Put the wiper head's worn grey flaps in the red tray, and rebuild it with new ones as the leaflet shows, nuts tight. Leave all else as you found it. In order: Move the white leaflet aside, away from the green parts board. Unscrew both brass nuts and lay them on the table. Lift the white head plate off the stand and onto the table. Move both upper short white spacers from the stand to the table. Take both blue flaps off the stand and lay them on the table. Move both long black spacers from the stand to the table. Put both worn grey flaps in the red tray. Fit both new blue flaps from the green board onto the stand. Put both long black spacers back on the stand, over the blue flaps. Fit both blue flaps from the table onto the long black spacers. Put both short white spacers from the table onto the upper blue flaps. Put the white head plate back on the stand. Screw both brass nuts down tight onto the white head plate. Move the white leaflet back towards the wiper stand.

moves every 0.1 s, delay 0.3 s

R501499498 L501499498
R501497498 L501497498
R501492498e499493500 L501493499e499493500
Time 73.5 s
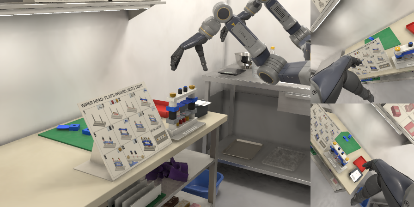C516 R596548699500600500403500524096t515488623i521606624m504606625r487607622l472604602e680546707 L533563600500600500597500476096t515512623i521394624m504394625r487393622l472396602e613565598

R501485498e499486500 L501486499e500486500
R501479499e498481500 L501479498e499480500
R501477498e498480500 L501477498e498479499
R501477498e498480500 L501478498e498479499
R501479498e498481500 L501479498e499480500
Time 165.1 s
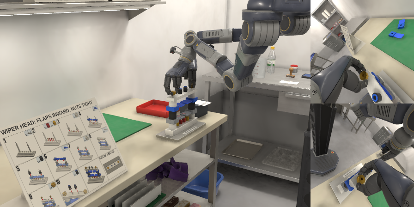C516 R545601692500600500488500401022t515528624i524564625m506566625r490542556l478541551e620542712 L520601654499600500570500571022t514472624i523434626m506435624r490458556l478458551e583575612

R500498498501547500500 L500499497500547500500t500490498i499508498e514528472
R502498497500552500500 L501499497500551500500t501489497m500504499
R501498497500550500500e537494506 L501498497500549501500t502487497i499508498m500505499
R500499497500543500500e524485505 L500499498500543501500t502486496
R499499498500537500500 L499500499500537500500i499509497m500505498
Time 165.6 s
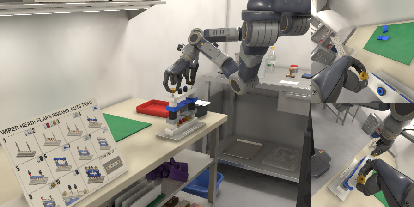C516 R545598693500600501451501413022t515528624i524564625m506565625r490542556l478541551e631542716 L520598655500600500592500539022t514473624i524435626m506435625r490457556l478458551e589580608

R500500498500534500500e509486503 L499500499500535500500
R501500498500534500500e507504500 L500500498500534500500
R501499497500535501500e503526495 L501499498501535500500
R500498498500535501500e498539491 L501499498501534500500
R500498499500524501500e494531491 L500499498500523500500
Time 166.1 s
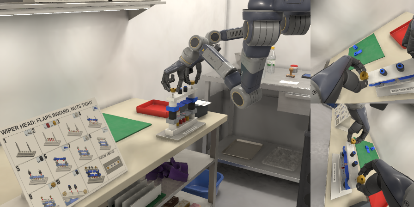C516 R545598692501600501404501474022t515528624i524564625m506565625r490542556l478541551e644535718 L520598654500600500592500461022t514472624i524435625m506436625r490457556l478458551e588590595

R500499500500510500500 L500499498500509500500e493501498
R500500500
hold
R500499498 L500499498
R493489489 L497492488
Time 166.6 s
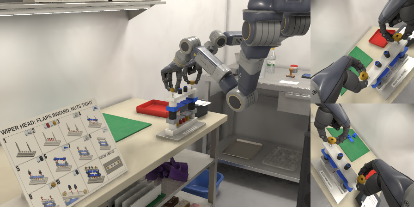C516 R545598692499600500402500521022t515528624i524564625m506565625r490542556l478541551e645548715 L520598654500600500564500423022t514472624i524435625m506436625r490457556l478458551e583591592

R483477477 L491483476
R474475466 L484486466
R468479461e451490494 L478494459
R467483460e449488490 L474499457t503486497
R468483460e451489486 L471500460
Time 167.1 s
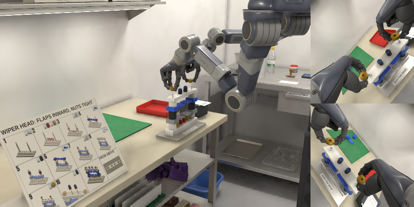C516 R542593688500600499402500521022t515528624i524564625m506565625r490542556l478541551e639547716 L519594650499600501564501423022t514472624i524435625m506436625r490457556l478458551e582591592

R468484460e451489481 L467501468
R468485460e452488477 L462504476
R469498461e457494474 L460512484
R471513464 L460520492
R476529469i498491498m500492497r500501499 L462526499
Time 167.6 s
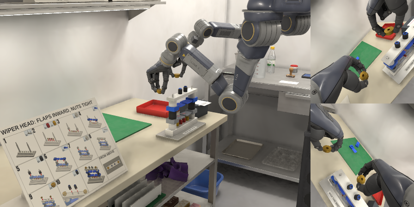C516 R523584666500600500402500521022t515528624i524564625m506565625r490542556l478541551e612540709 L503593629500600501564501423022t514473624i524435625m506436625r490457556l478458551e574591590

R481540476 L466531504
R486546481e487520479 L471535506
R489548484e490520480 L476538506
R490549486e491521479 L482538505
R489550486e491522476 L488536504
